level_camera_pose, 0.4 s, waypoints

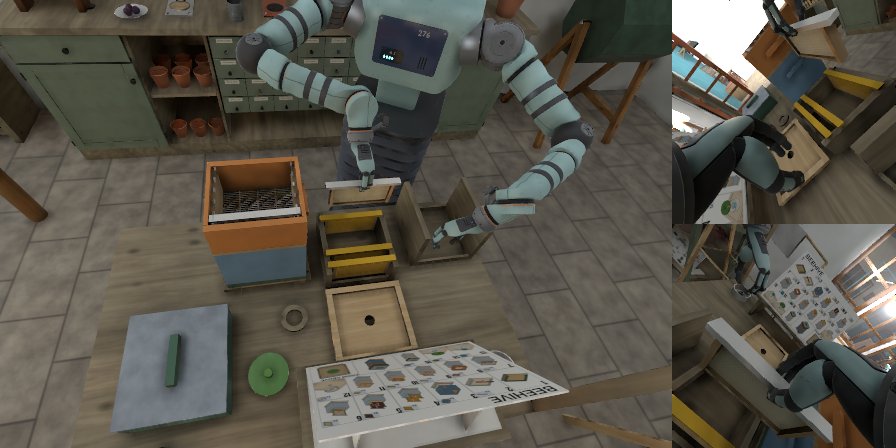R 128 668 601, 0 100 -1, 18 -1 -98, 15, tips 13 26 104, 18 53 105, 3 54 105. L 348 720 454, 0 100 0, 98 0 17, 31, tips 12 -18 104, 18 -61 105, 4 -61 105. Base. Camera 985, 7 82 57, 100 -8 0
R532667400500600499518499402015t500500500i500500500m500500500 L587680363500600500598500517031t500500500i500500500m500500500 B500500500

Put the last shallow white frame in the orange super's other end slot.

R527643400500600500518500402000t502514495i499490497m500496498 Lt500501500
